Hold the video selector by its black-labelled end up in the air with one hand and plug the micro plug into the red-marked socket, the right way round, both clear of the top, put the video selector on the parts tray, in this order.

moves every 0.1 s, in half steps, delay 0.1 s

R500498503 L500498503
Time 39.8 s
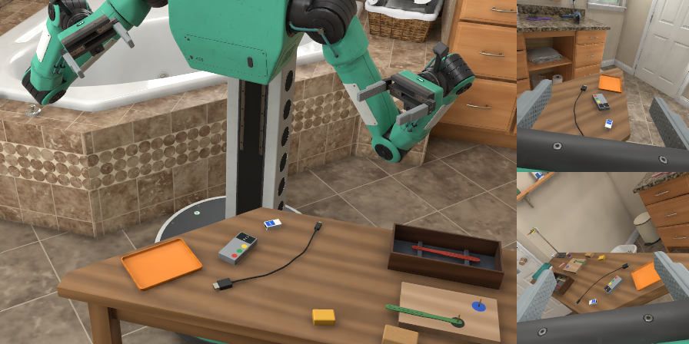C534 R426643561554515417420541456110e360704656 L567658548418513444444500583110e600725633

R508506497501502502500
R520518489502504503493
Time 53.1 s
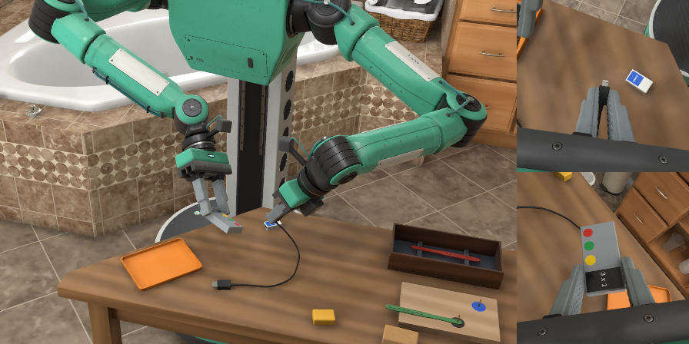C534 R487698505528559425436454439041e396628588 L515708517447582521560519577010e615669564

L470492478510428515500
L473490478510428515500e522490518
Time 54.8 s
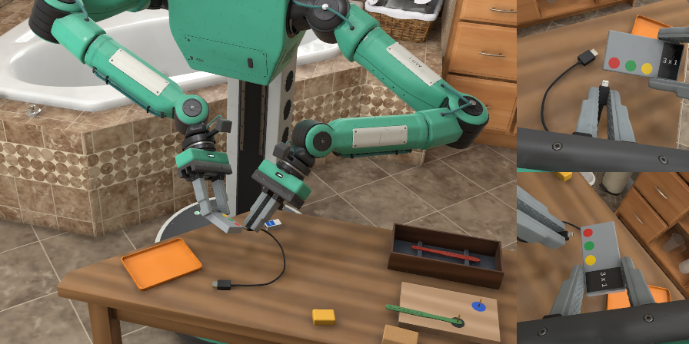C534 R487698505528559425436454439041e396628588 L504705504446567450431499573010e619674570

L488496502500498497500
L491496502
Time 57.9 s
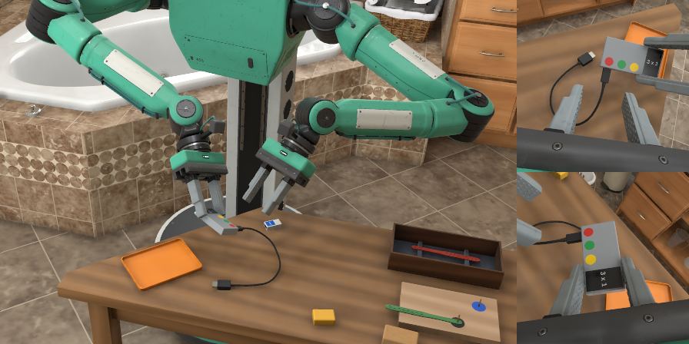C534 R484699504529561426432459439041e394629589 L507693509447569450430498571044e621669570

R419522485520512471500e449508525 L525458529
R416530485522514470500e457508524 L515472519500502500500
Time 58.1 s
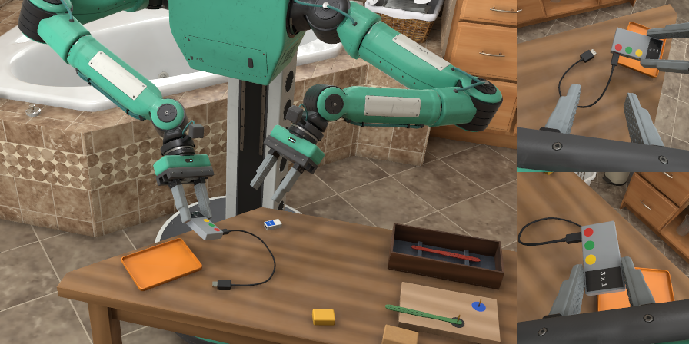C534 R476701503532563430425471440041e389630591 L511688513448569449430499571049e625664573

R420546486520514471500e466516519 L507486509e509486505
R432554488520512474500
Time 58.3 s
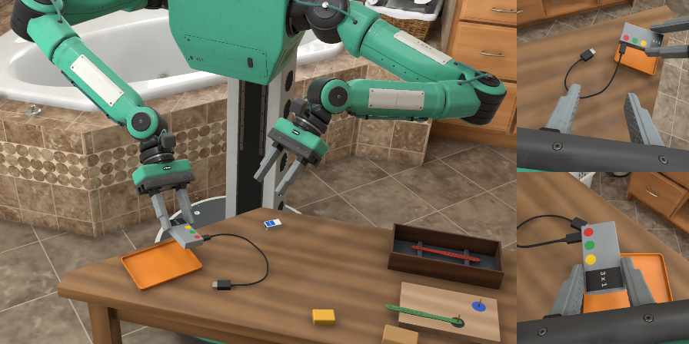C534 R466705501536565433420485442041e384631593 L512686514447569450430499572049e627661575

R451554493514508482500
R472554500507506489500
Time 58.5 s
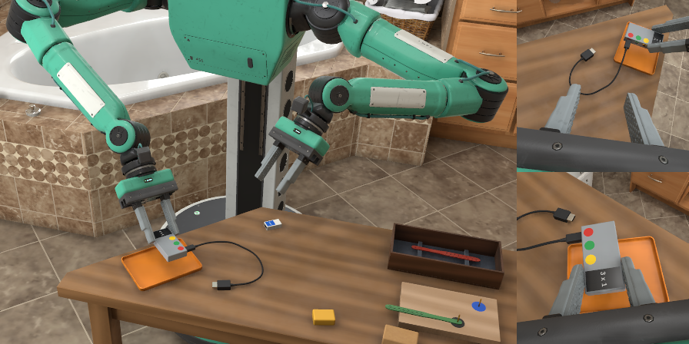C534 R460711499539567436417496445041e381633595 L513686514447569450430499572049e628660575

R487540500
R496524501
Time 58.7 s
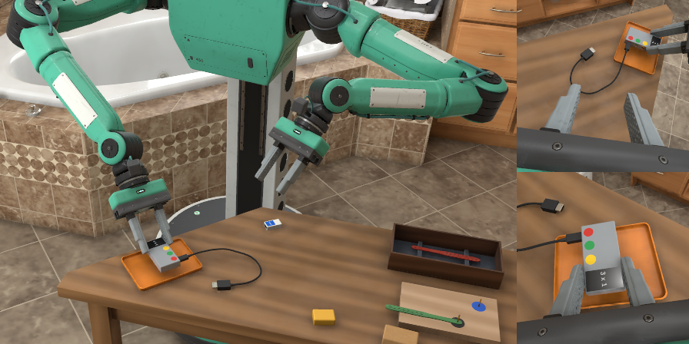C534 R458717499540567437416500446041e380637595 L513686514447569450430499572049e628660575

R500516503500500500500
R498512504
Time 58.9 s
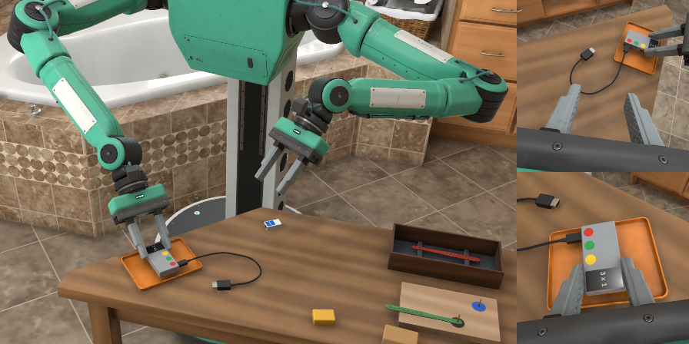C534 R457720499540567437416500446041e380639595 L512686514447569450430499572049e628660575

hold
R498502504
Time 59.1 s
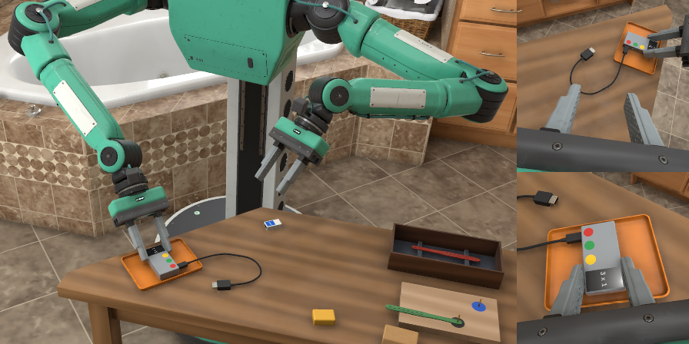C534 R457720499540567437416500446041e380641595 L513686514447569450430499572049e628660575

hold
hold
R500502503500500500517
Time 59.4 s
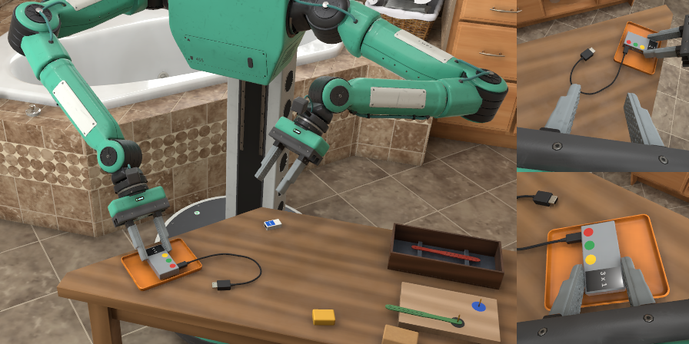C534 R457720499540567437416500446041e380641595 L513686514447569450430499572049e628660575

hold
hold
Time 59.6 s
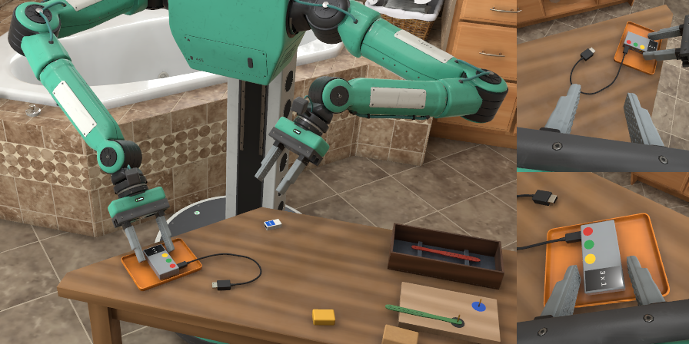C534 R457721499540567437416500446058e380641595 L512686514447569450430499572049e628660575

hold
R499492506
R499482506e502482499
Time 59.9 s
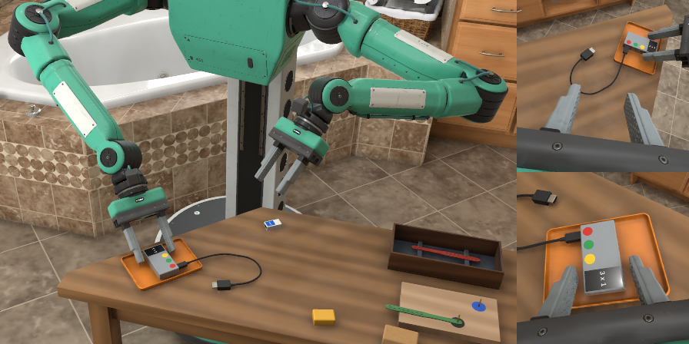C534 R457721499540567437416500446058e380641595 L512686514447569450430499572049e628660575

R495466509e498468501
R489448519e486454511
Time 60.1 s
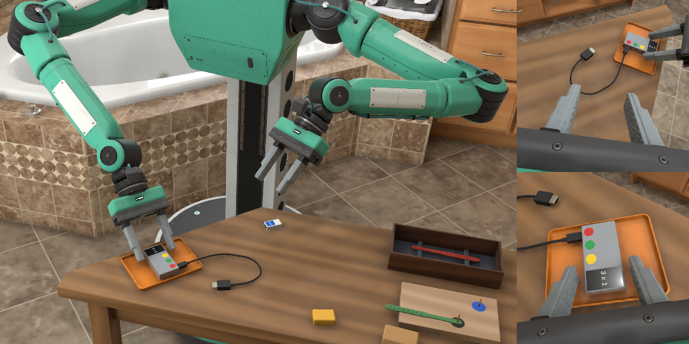C534 R457720499540567437416500446058e380640595 L512686514447569450430499572049e628659575

R482434532e473448521
R477426539e467444529
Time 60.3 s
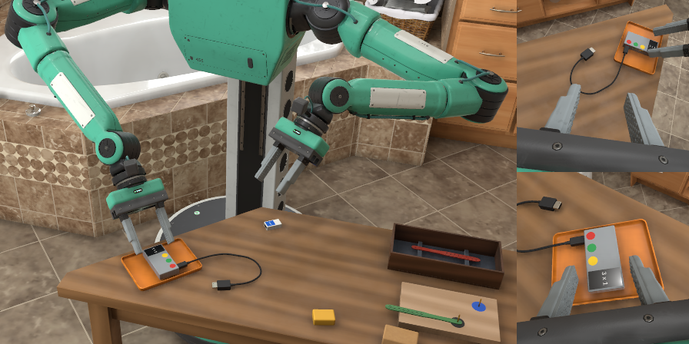C534 R456715500540567437416500446058e378635597 L513686514447569450430499572049e628660575

R475428543e468446530
R476434544e469444535
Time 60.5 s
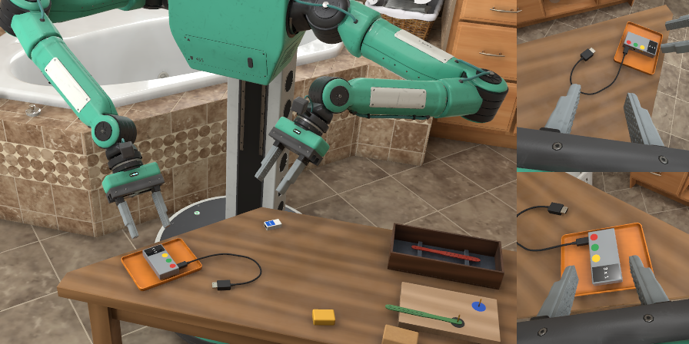C534 R454707504540566437416500446058e374629600 L512686514447569450430499572049e628660575

R480444539
R482462529
